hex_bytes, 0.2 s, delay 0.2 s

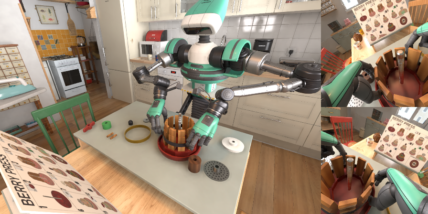R 3 408 580, 24 96 -13, -54 2 -84, 37, tips 13 22 124, 23 75 125, 6 72 125, -9 41 64, -21 40 58. L 126 412 486, -18 97 16, 60 -2 80, 40, tips 15 -19 124, 24 -74 125, 6 -75 126, -10 -40 66, -21 -39 60. Base. Camera 595, -1 45 89, 100 3 0

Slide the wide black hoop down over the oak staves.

7D280A7D28008008009F08008008008008008008008008008008008008008008007E27F57C48008008009CC800800800800800800800800800800800800800800800800800800
